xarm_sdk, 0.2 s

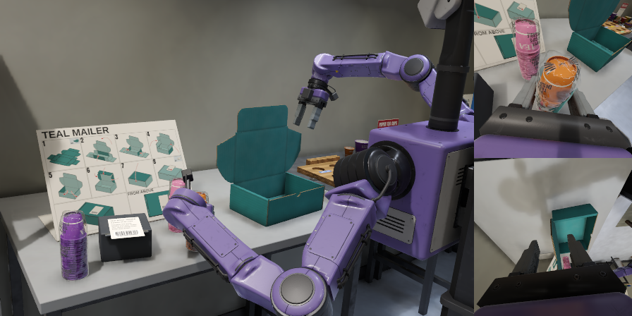R 629 -195 1051, 0 37 -93, -100 -1 0, 56. L 470 362 883, 64 -63 -44, -70 -71 0, 59. Base. Camera -429 1008 1347, 73 -63 -26, -64 -77 5
right.set_servo_cartesian([629.5, -194.5, 1051.0, 180.0, 21.9, -89.4])
right.set_gripper_position(507)
left.set_servo_cartesian([469.8, 362.1, 883.0, -179.8, -63.7, -44.7])
left.set_gripper_position(535)
base.move(0.0, 0.0, 0.0)

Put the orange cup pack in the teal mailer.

right.set_servo_cartesian([629.4, -195.0, 1051.1, 180.1, 21.9, -89.3])
left.set_servo_cartesian([469.9, 362.2, 882.8, -179.7, -63.7, -44.8])
left.set_gripper_position(508)
